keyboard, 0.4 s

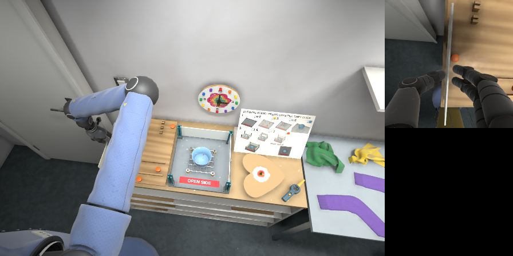R -521 1184 637, 7 99 8, 99 -6 -13, 14, tips 0 -19 176, 15 18 178, -15 18 178. Base. Camera 1312, 0 85 53, 100 0 0

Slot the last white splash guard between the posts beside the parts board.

> f15 x12 thumb 0 3 0 index 0 -4 0 middle 0 -4 0
